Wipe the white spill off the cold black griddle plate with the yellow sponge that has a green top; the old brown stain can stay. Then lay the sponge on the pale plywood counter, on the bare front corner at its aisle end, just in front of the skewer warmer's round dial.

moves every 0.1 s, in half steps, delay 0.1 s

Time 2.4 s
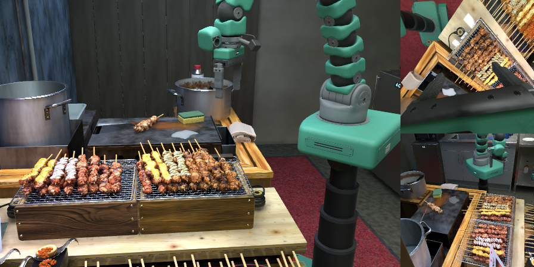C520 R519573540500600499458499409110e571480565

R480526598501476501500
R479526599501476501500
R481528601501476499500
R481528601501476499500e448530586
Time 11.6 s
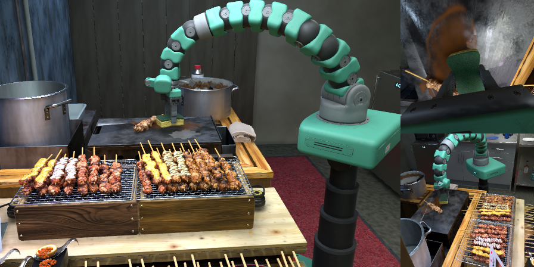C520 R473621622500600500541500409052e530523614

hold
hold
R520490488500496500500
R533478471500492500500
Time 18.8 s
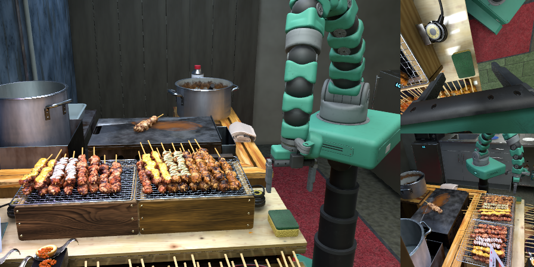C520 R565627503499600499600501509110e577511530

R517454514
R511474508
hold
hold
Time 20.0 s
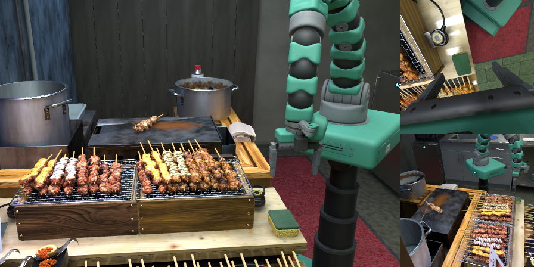C520 R566622504500600499600500509110e579506534

hold
hold
hold
hold
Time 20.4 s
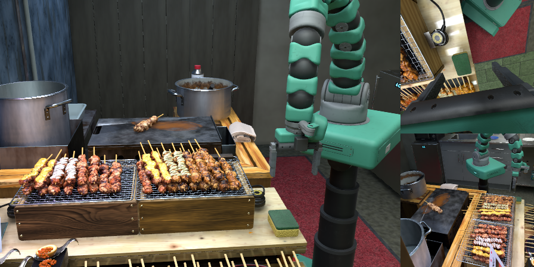C520 R566622504500600500600500509110e579506534

hold
hold
hold
hold
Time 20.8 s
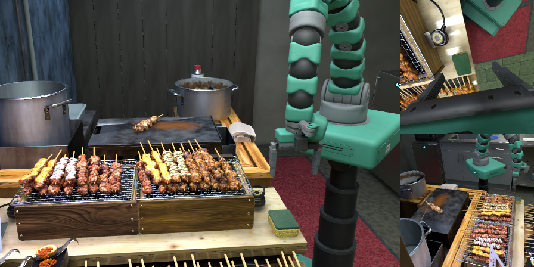C520 R566622504500600499600500509110e579506534

done
